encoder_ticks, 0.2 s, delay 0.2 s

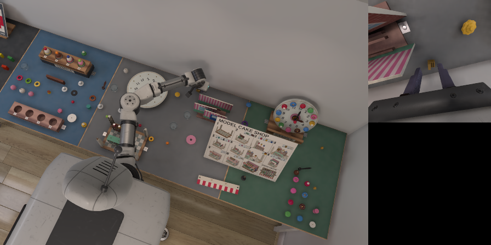R joints -27 90 97 73 -83 -74 -45, 896 -108 63, 21 -2 -98, 6 100 -1, 38. Torso joints 649. Base. Camera 101 -257 1643, 34 9 -94, 34 -94 3
1745,3066,3150,2879,1099,1202,1541,38,649,0,0,2048

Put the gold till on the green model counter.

1750,3064,3159,2856,1087,1218,1621,38,647,0,0,2048
